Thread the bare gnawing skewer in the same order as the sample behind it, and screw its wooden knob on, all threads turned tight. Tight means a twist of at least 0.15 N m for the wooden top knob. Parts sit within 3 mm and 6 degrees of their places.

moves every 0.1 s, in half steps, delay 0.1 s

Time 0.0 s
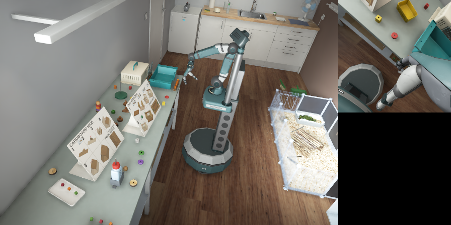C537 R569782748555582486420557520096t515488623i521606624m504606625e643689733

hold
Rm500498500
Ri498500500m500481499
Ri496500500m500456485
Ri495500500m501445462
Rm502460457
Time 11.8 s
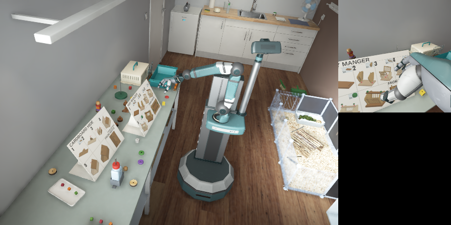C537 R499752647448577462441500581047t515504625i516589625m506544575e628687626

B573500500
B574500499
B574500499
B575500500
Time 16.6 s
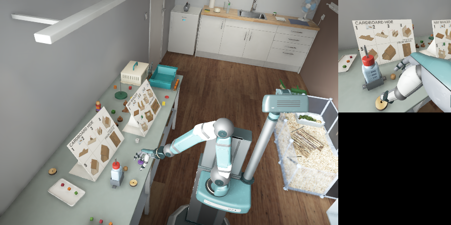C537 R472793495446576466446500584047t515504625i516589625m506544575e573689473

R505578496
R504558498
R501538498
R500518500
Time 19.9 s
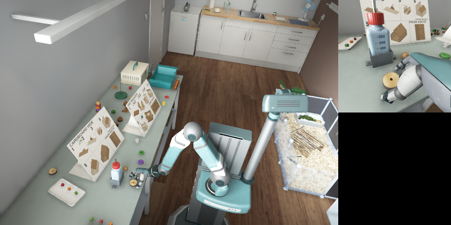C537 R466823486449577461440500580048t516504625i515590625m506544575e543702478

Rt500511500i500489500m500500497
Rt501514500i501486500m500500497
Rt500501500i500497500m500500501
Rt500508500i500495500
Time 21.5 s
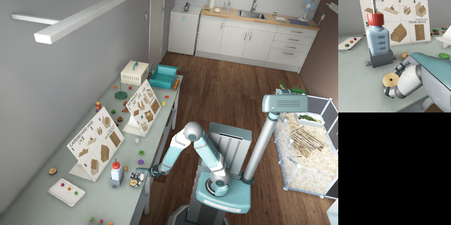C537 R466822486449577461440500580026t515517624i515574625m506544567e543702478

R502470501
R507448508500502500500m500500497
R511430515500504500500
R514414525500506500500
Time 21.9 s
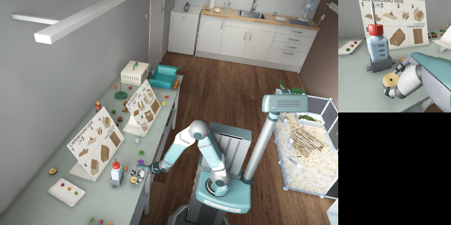C537 R467812488448577462441500581026t515517624i515574625m506544564e554696476

R514404532500508500500m500501499
R506402536500508500500
R493402537500508500500
R475406534500506500500
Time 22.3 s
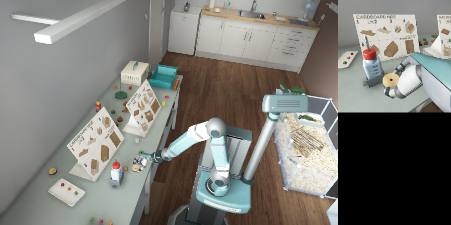C537 R468791495446577465446500584027t515517624i515574625m506545563e573689473

R459410529
R444416526
R435420524
R427428521
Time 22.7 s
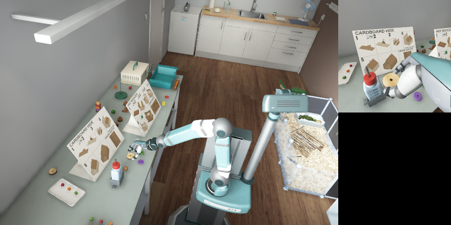C537 R457772501446577466447500585027t515517624i515574625m506545563e575689473

R419436520
R411442516502498501500
R408448517
R408456517
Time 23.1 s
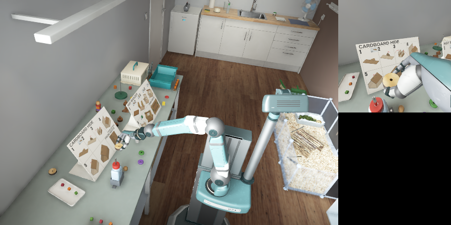C537 R438759505446577466446500584027t515517624i515574625m506545563e564692476

R404460519499498502500
R402466522
R404468526
R409472530
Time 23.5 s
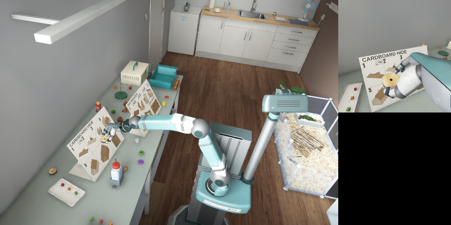C537 R417751510447577465445500584027t515517624i515574625m506545563e547700481

R417476531500502503500
R438482527
R461488519
R481492509
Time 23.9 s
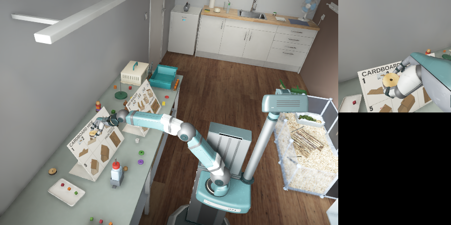C537 R403747515446577465446500584027t515517624i515574625m506545563e534711485

hold
hold
Rt499513498i502487497
B500500501
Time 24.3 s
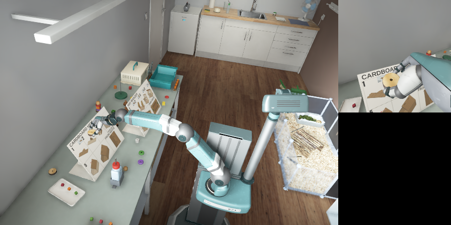C537 R402747516446577465446500584027t514517624i515574625m506545563e533711485

B500500511
B500500529
R500500497t502514498 B500500546
R500500497 B500500554
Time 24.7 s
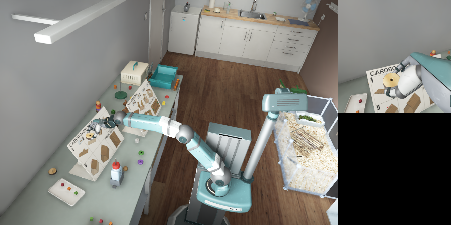C537 R400747500448576461440500580026t513518624i515573625m506545563e533711480

B500500551
B500500539
B500500520
R500500503 B498500505
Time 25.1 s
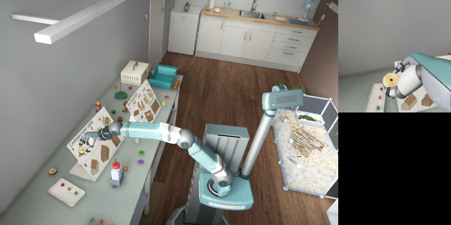C537 R399747477453576456431500572026t513517624i515573625m506545563e534711473

B495500498
B490500498
Rt503514498 B484500499
B479500500
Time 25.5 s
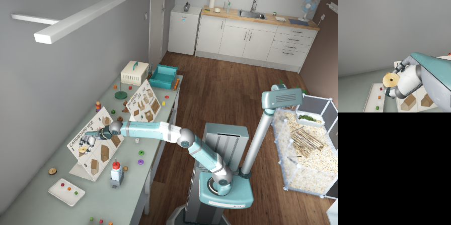C537 R400747482453577456431500572027t514517624i515573625m506545563e534711477

B474500500
B469500500
B465500500
B461500500
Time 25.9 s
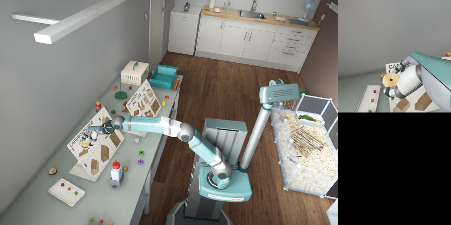C537 R401747495453576456431500572027t515517624i515573625m506545563e535711491

B457500500
B453500500
B449500500
B445500500
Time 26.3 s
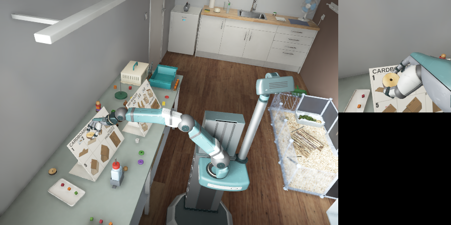C537 R402747516453576456431500572027t515517624i515573625m506545563e536711511

B441500500
B438500500
B436500500
B434500500
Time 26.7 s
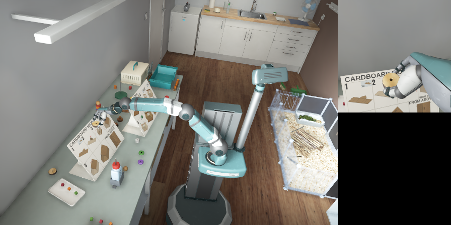C537 R404747542453576456431500572027t515517624i515573625m506545563e538711538

B432500500
B430500500
B428500500
B427500500
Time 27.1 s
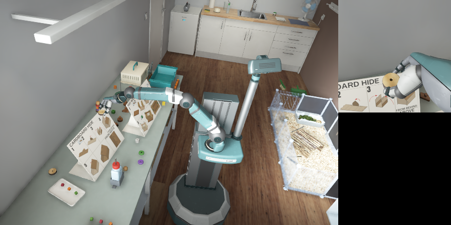C537 R406747573453576456431500572027t515517624i515573625m506545563e540711568

B426500500
B426500500
B426500500
B426500500
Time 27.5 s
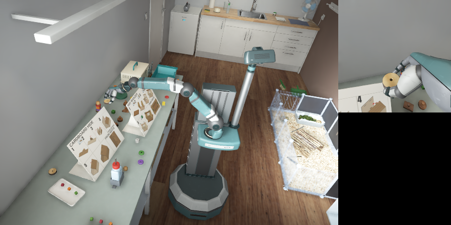C537 R408747606453576456431500572027t515517624i515573625m506545563e543711601

B426500500
B427500500
B429500500
B431500500
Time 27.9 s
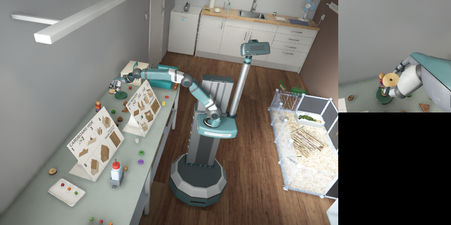C537 R410747638453576456431500572027t515517624i515573625m506545563e545711633

B433500500
B435500500
B437500500
B440500500
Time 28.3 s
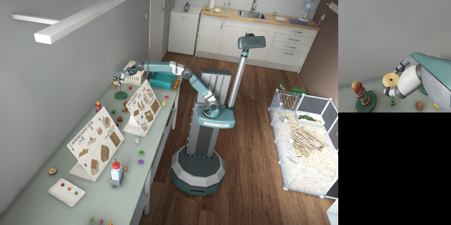C537 R412747666453576456431500572027t515517624i515573625m506545563e547711662

B444500500
B447500500
B450500500
B454500500
